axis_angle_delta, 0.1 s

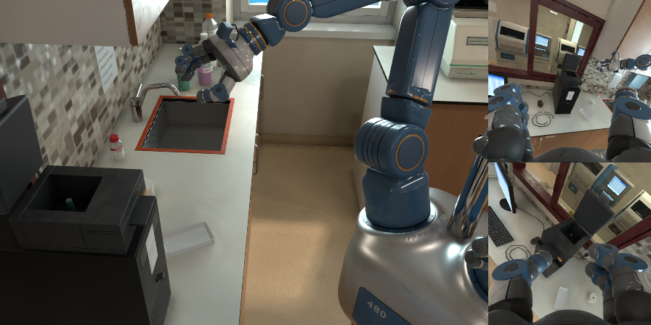R 334 -436 687, 83 -26 -50, -7 -93 37, 45, tips 0 -35 116, 15 33 118, -15 33 118. L 309 96 735, 49 -87 -7, -81 -48 34, 115, tips 0 72 116, 15 -71 117, -15 -71 117. Camera 764 192 1064, -53 -60 -60, -75 66 0

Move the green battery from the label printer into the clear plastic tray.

right position: 4.4 -1.6 -2.3; rotation: -0.11 0.74 -0.67 7.1; gripper: 2.8; thumb: 0.0 0.9 -0.1; index: 0.0 -0.7 0.0; middle: 0.0 -0.7 0.0
left position: 0.0 0.0 0.0; rotation: -0.10 0.15 -0.98 0.1
